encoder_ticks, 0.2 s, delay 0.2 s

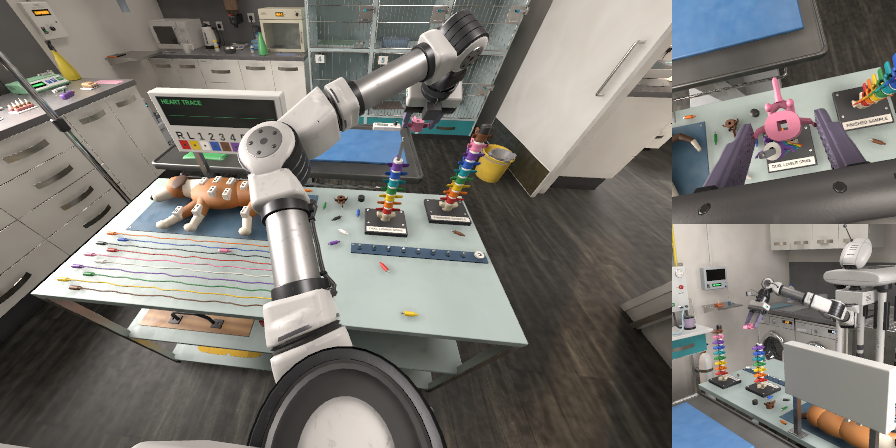R joints -28 109 73 84 102 90 -57, 871 -150 362, 57 0 -82, 1 -100 1, 60. Torso joints 635. Base. Camera 250 8 607, 69 7 -72, 10 -100 0
1725,3288,2876,3003,3209,3070,1398,60,635,0,0,2048

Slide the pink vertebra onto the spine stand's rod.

1657,3279,2853,3079,3195,3070,1397,50,635,0,0,2048
